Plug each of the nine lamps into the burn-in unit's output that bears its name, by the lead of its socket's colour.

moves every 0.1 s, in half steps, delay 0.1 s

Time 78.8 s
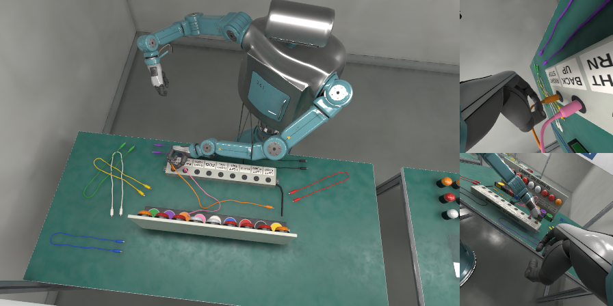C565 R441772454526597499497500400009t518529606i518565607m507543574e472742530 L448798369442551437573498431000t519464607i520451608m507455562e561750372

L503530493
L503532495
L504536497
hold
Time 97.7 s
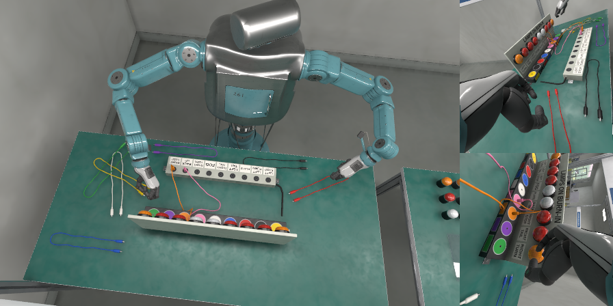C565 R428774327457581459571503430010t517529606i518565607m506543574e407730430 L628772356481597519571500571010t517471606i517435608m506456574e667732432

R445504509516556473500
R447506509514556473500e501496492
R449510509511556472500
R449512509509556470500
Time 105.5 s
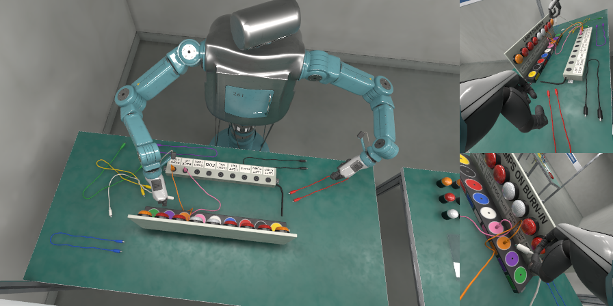C565 R454771324483598495536501407000t518541607i519553608m507546561e418735409 L628772356482597519571500571010t517471606i517435608m506456574e667732432

R582514490478452538500t501512492m500500501
R581516486476452537500i502488492
R580520482472454535500
R578524479469456534500
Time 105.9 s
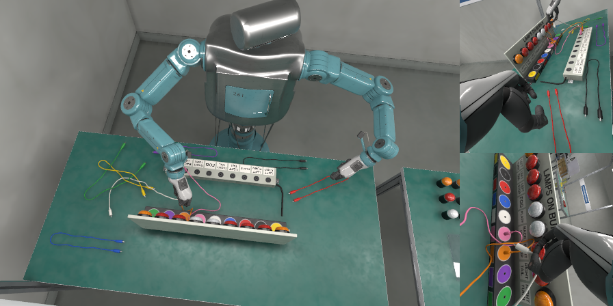C565 R470774320462588470565502424000t519541607i519553608m507546562e424739404 L628772356482597519571500571010t517471606i517435608m506456574e666732432

R577528477467456530500e528522485
R574532471462456529500
R572538468460456525500
R572546468461460521500t501514491i503487491
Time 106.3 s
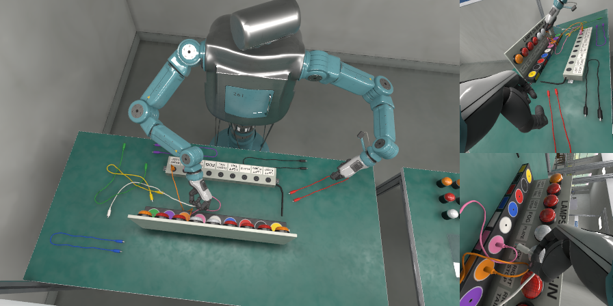C565 R486779313460567437586503448000t518541607i519553608m507546562e431745402 L628772356482597519571500571010t517471606i517435608m506456574e667732432

R566554470470470515500t502516489i504485489
R557558476481482509500t502518487i504483487m500499501
R536550484490492504500t503521485i505481485
R517540491t503520486
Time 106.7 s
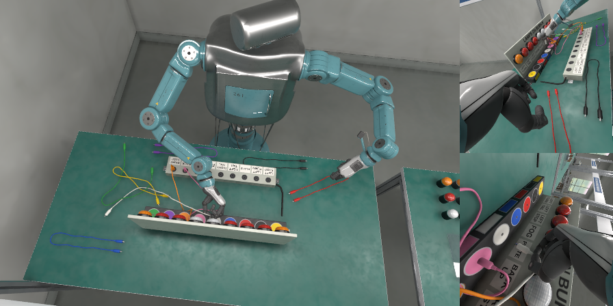C565 R499790307468550419594504465000t518541607i519553608m507545563e440753401 L628772356482597519571500571010t517471606i517435608m506456574e667732432

R506524497t502516489i504485489m500501499
R504514499t501512492i503488492
hold
hold
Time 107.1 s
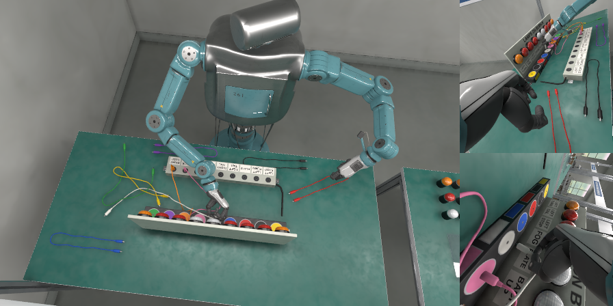C565 R501795306468549419594503465000t518541607i519553608m507546562e443755402 L628772356482597519571500571010t517471606i517435608m506456574e667732432

Rm500499500
Rm500499501
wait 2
R500504500503500508500
R500508502509500515500
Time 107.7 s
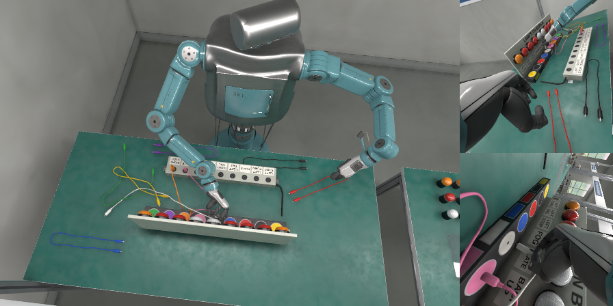C565 R501795306468549419594504465000t518541607i519553608m507545563e443755401 L628772356481597519571500571010t517471606i517435608m506456574e666732432

R502508502509500517500
R502508502509500515500
R502510502506500511500
R500510502
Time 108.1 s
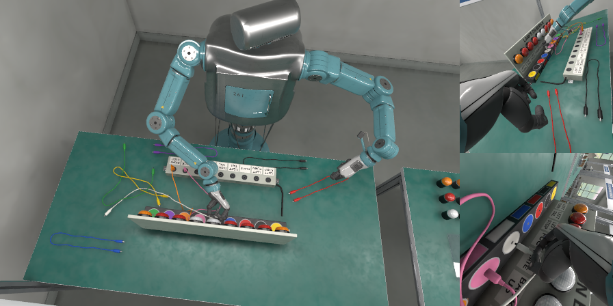C565 R501796307462550422592516465000t518541607i519553608m507545563e444752398 L628772356481597519571500571010t517471606i517435608m506456574e666732432

R500512500
R500512500
R500512500
R500514500t502515490i503486490
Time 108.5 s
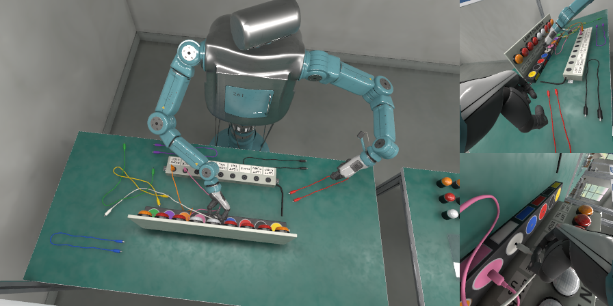C565 R501798307461550422592518466000t518541607i519553608m507545563e445753398 L628772356481597519571500571010t517471606i517435608m506456574e666732432

R500518500t502517488i504484488
R498520502t503520486i505482486
R498524502502500500500t503522484i505480484
R498524502t504524481i506478482
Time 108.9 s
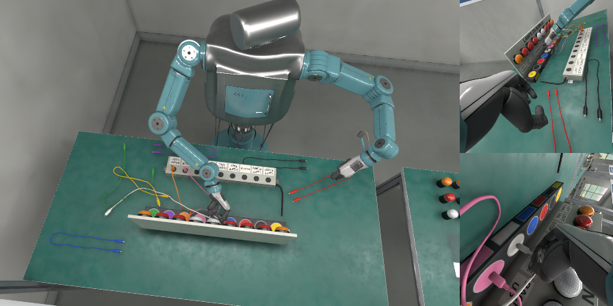C565 R501800306462550422592517466000t518541607i519553608m507545563e446754398 L628772356481597518571500571010t517471606i517435608m506456574e666732432

R498526502t504525480i506477481
R498530502
R498532502
hold
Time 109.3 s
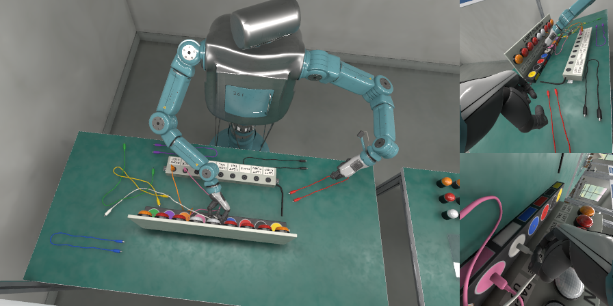C565 R501800306462549421592517466000t518541607i519553608m507545563e446754398 L628772357481597518571500571010t517471606i517435608m506456574e666732432

hold
hold
hold
hold
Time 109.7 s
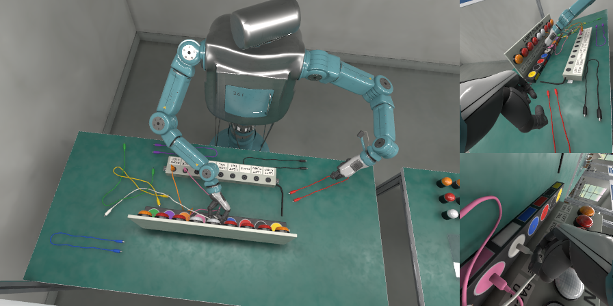C565 R501800306462549421593516466000t518541607i519553608m507545563e446754398 L628772357481597518571500571010t517471606i517435608m506456574e666732432

hold
hold
hold
hold
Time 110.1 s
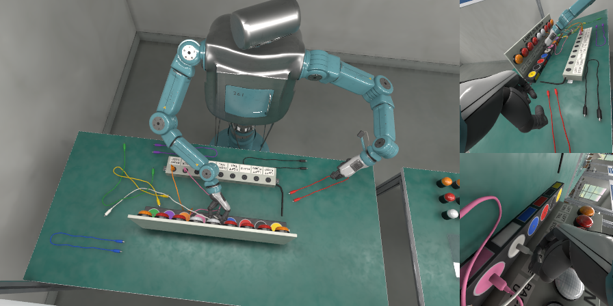C565 R501800306462549421593516466000t518541606i519553608m507545563e446754398 L628772357481597518571500571010t517471606i517435608m506456574e666732432

hold
hold
hold
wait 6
R496516503t504522484i505480484m500500501
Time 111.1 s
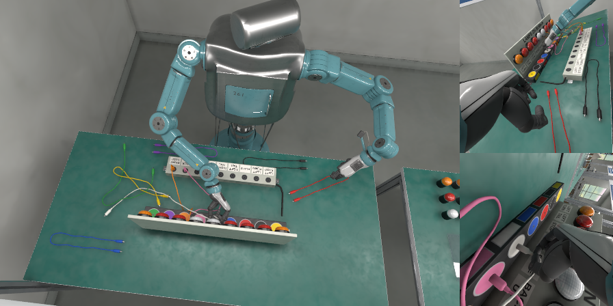C565 R501800306462549421593516466000t518541606i519553608m507545563e446754398 L628772357481597518571500571010t517471606i517435608m506456574e666732432

R498504502500500500500t501510493i502491492m500501503
R498500500t500495499i499506498m500499508
R500500502t499488500i498512499m500499509
R509492517502502500500t499487501i498512500m500499508
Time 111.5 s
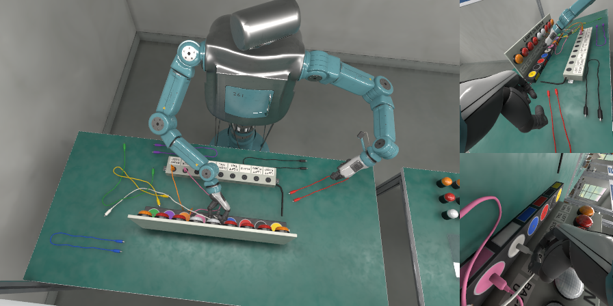C565 R501800306462549422593516466000t519540606i519555606m507544568e445754399 L628772356481597519571500571010t517471606i517435608m506456574e667732432

R518480531509502494500i499508501m500499504
R519460541523504482500t500497500i500502501m500500502e474472490
R517442540534506472500
R513426528535504470500
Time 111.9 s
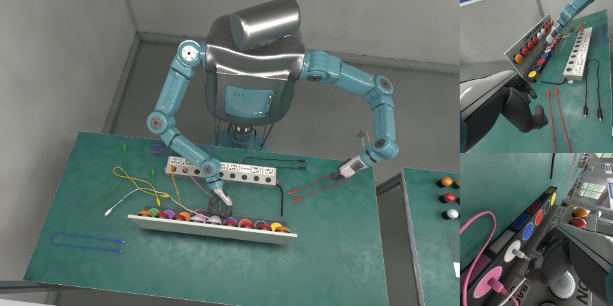C565 R505793314467564431593511465010t517529607i518565608m507544574e441749397 L628772356481597519571500571010t517471606i517435608m506456574e667732432

R507418515528502471500t500501500
R503426508515500479500
R501446504506500487500
R500470500
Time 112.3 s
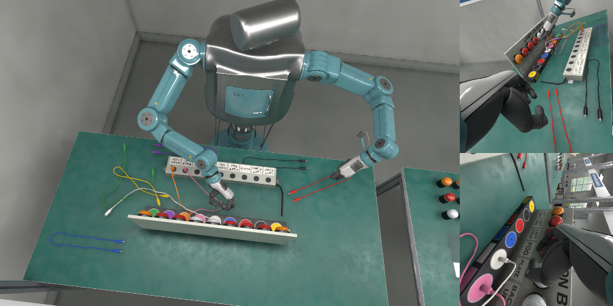C565 R506780317477576439594501466010t518530606i518565608m507544574e436742395 L628772356481597519571500571010t517471606i517435608m506456574e667732432

hold
hold
R500500500
hold
Re503508504
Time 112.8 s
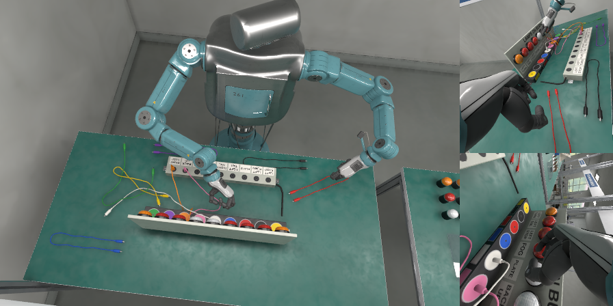C565 R506777317478577440594500465009t518530606i518565608m507544574e436741395 L628772356481597519571500571010t517471606i517435608m506456574e667732432

Re510526510
Re519540515
Re523546518
Re526546520
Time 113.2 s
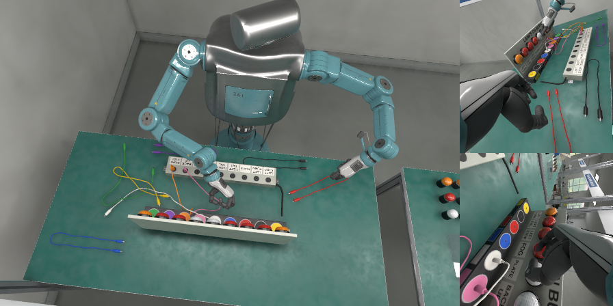C565 R506777317478577440594500465009t518530606i518565608m507544574e439748397 L628772356481597519571500571010t517471606i517435608m506456574e667732432

Re523534516
hold
hold
hold
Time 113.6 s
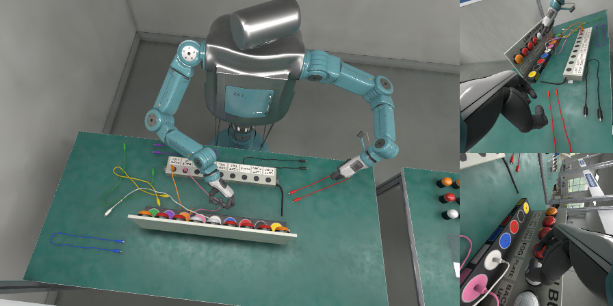C565 R506777317478577440594500465009t518530606i518565608m507544574e442752400 L628772356482597519571500571010t517471606i517435608m506456574e666732432

hold
hold
R485498517 L494512491500496502500
R465498534500504500500 L488526478502490502500
R445498556502518500500 L482538467505474505500
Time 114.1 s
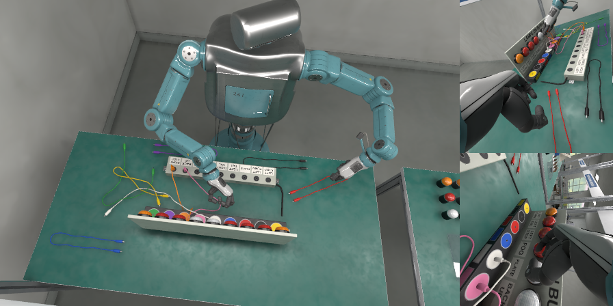C565 R503777320477577440593500464009t518530606i518565608m507544574e439753402 L626775354480596519569500573010t517471606i517435608m506456574e666732431

R433494570506532497500 L479546461508460509500
R426494578511544494500 L476552466508450513500
R422494578518550489500 L473554472507446515500
R423494574527546479500 L469554483505444517500
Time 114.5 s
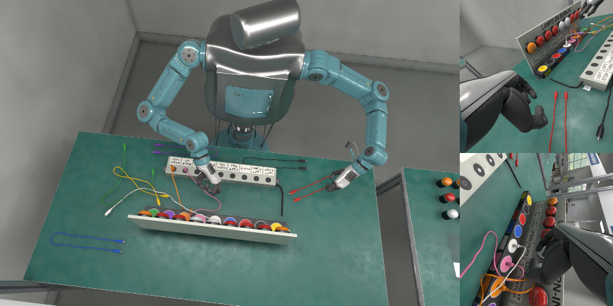C565 R488776336466582454580500440009t518530606i518565608m507544574e430755414 L621785347466593515541500591010t517471606i517435608m506456574e664738430

R425494570534540472500 L465554496505444517500
R426496565536532463500 L464552512503442518500
R427496559540526459500 L463550522501442518500
R428496555541518454500 L464550528499444518500
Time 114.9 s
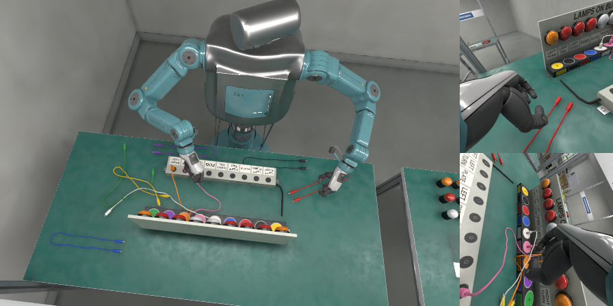C565 R473776351480597484563500423009t518530606i518565608m507544574e418750426 L613796348451587501501500600010t517471606i517435608m506456574e659747440

R427496549540512451500 L466550526499446516500
R425496545538508449500 L469550521498452514500
R420494542534506452500e462452563 L474548517498460511500
R404492545523504468500e466446565 L483540509497472507500
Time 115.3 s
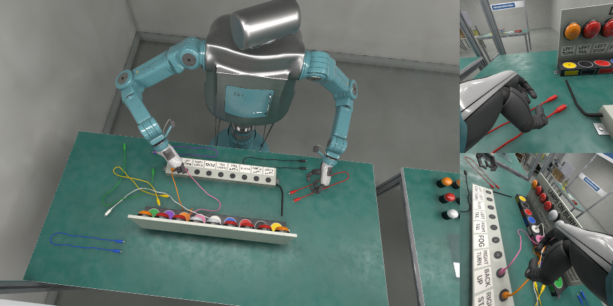C565 R458775362515598511558500418009t518530606i518565608m507544574e408738440 L606806352445581481467500595010t517471606i517435608m506456574e643763454

R391490549e467432570 L490530502498484502500
R392490545 L496518501498492502500
R407492538502498500500 L496512501
R428496529
